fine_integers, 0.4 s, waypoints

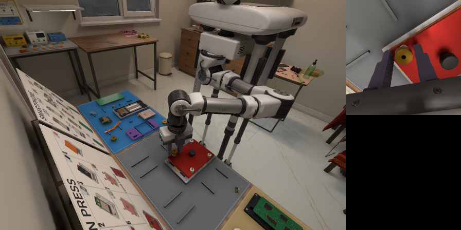R 629 162 60, 0 0 -100, -94 35 1, 33. Base. Camera 940 442 556, -57 -55 -61, -73 68 7
62929,16205,5973,17962,-25748,-73,3277,0,0,0

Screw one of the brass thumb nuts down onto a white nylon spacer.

62960,16225,5988,27543,-15138,19,3277,-5,-4,-1
